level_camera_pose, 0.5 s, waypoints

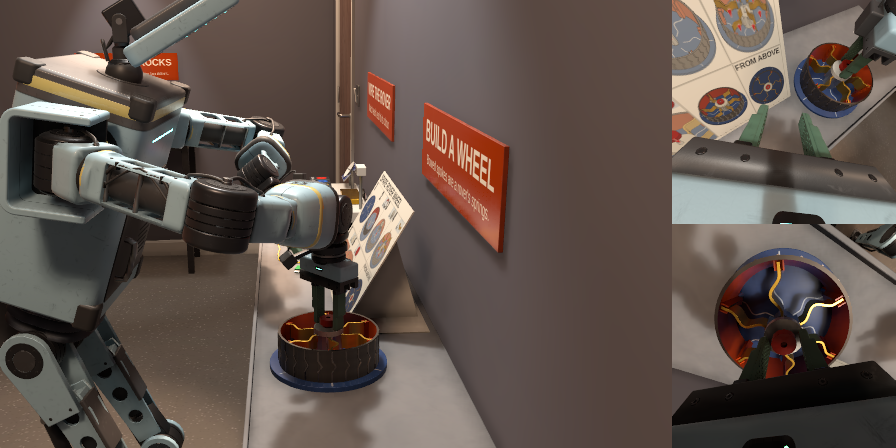R -14 538 1279, 0 100 0, -69 0 72, 41. L -63 472 1505, 54 70 -47, -65 -1 -76, 44. Camera 630, 0 27 96, 100 0 0
R496635570500600500431500572041 L484618626554570453435499424044

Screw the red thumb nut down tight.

R496634570500600500431500572001
